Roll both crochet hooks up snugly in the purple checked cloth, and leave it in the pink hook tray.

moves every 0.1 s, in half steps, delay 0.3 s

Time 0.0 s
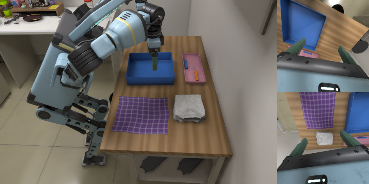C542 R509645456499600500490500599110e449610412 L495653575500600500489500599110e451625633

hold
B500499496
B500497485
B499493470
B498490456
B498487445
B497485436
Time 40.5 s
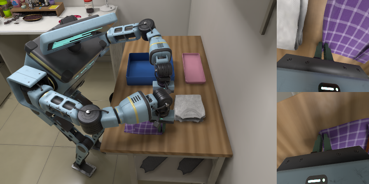C542 R517723419500600500401500512009e445672396 L523723471500600500400500501008e505649544

hold
R500504497500500500495
L501506502500500500490
hold
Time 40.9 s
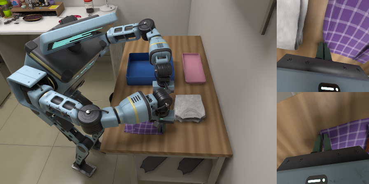C542 R517723419500600500401500512008e445672396 L523723471500600500400500501002e505649544

hold
hold
hold
R490480500e493484488 L491478502
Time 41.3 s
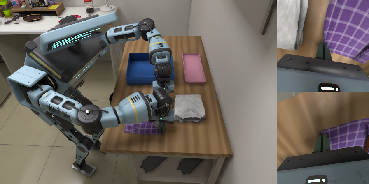C542 R517723419500600500401500512004e444671396 L523723471500600500400500501002e505649544

R478452502e487470477 L477446503
R464426503 L462418504500502500500
R451412505500498500500 L450408504e484444512
R439414507 L437412504503502500500e480440510
R429424507 L425422505501504502500
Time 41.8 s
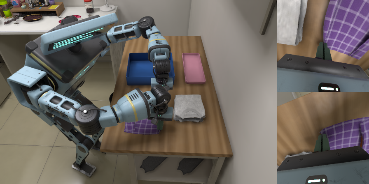C542 R515716420500600500401500512002e443668393 L520716471500600500400500501002e504646546

R417438507e453464450 L412438508
R408450508e448458449 L406450510500502500500e491480512
R401468509501498502500e446472451 L399468510e501502504
R398484509 L396484510500502500500e503508498
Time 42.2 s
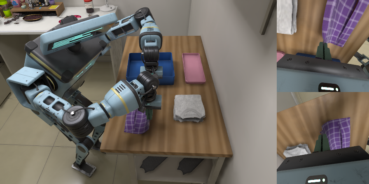C542 R501699421501600500401501511002e437661385 L505698472500600500400500504002e501634549

R397504507 L395506508501502502500
R398520509 L397522507501502502500
R405542508500498503500 L402542508501504502500
R414560506 L412560508
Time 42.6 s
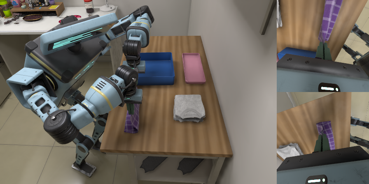C542 R480693423501600500400501510002e425655374 L483692474501600500400501505002e500632551

R428576505501498502500e459536474 L428578505
R445582505e466536479 L444586503500502500500e504524454
R464576503e477534487 L461580502e505524461
R478560502500500500518 L478562502498502501518e503524472
